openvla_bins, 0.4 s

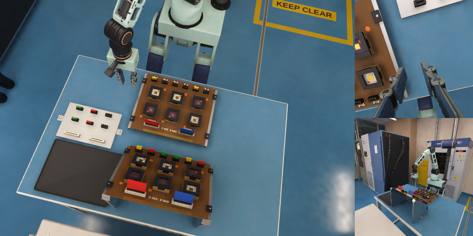R -196 -146 1115, -6 40 91, -97 -23 3, 33. Base. Camera 1918, 7 -40 -91

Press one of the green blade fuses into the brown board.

51 160 110 128 128 128 61 128 128 128
